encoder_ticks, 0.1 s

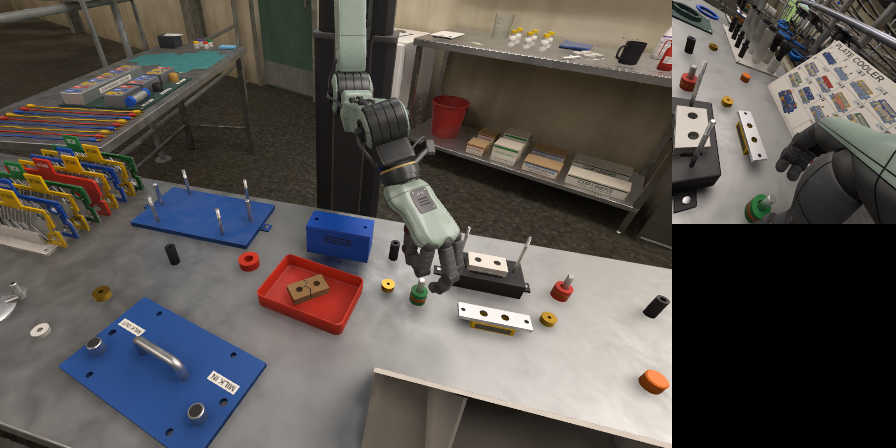R joints -19 15 91 16 -69 -24, 624 264 83, 4 4 -100, 74 67 6, 52, tips 20 21 149, 31 92 150, 9 92 150, -13 48 79. Torso joints 715. Camera 1079 192 518, -77 -16 -62, -21 98 2
1832,2223,3079,2231,1267,1774,52,20,21,149,31,92,150,9,92,150,-13,48,79,715

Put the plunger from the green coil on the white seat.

1831,2219,3054,2233,1294,1767,44,20,27,149,31,87,151,8,86,150,-13,48,80,715
